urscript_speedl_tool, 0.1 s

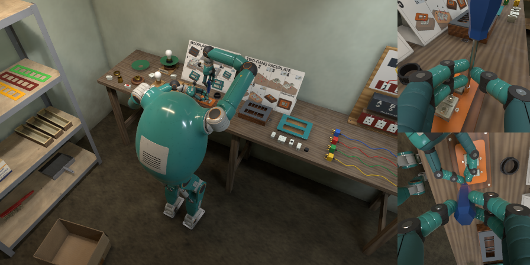R 60 1134 1488, 1 100 1, 58 -2 81, 15, tips 0 -17 145, 12 14 146, -12 15 146. L 53 1257 1504, 93 34 -10, -11 1 -99, 1, tips 0 17 145, 12 -1 145, -12 -1 145. Base. Camera 2171, 0 73 68, 100 0 0

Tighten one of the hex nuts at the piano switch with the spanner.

speedl(in_tool([0.008, 0.002, 0.000, -0.01, -0.02, 1.07]), a=5) # right
rq_move(255) # right
set_thumb([0.000, 0.000, 0.000]) # right
set_index([0.000, 0.000, 0.000]) # right
set_middle([0.000, 0.000, 0.000]) # right
speedl(in_tool([0.000, 0.000, 0.000, 0.00, 0.00, 0.00]), a=5) # left
rq_move(254) # left
set_thumb([0.000, 0.000, 0.000]) # left
set_index([0.000, 0.000, 0.000]) # left
set_middle([0.000, 0.000, 0.000]) # left
set_base([0.000, 0.000, 0.00])
